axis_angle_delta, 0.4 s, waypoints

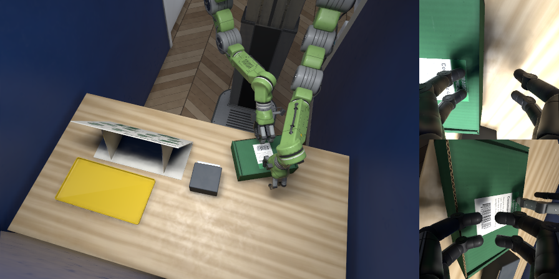R 498 101 111, 54 27 -80, 72 35 60, 15, tips 19 -16 131, 18 15 130, -18 16 130, -18 -16 131. L 630 164 93, -2 -1 -100, 90 44 -2, 69, tips 19 43 146, 18 -42 145, -18 -43 145, -18 44 145. Base. Camera 1019 -11 1101, -42 -10 -90, -27 96 2

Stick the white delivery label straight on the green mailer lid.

right position: -2.9 -0.8 1.0; rotation: -0.61 0.79 -0.07 0.1; index: 0.0 0.0 0.0; middle: 0.0 0.0 0.0; ring: 0.0 0.1 -0.1
left position: -0.5 -0.1 0.5; rotation: 0.47 -0.80 -0.36 1.3; gripper: 6.7; thumb: 0.0 -0.1 0.0; index: 0.0 0.2 0.1; middle: 0.0 0.1 0.1; ring: 0.0 0.0 0.0
base: 0.0 0.0 0.0
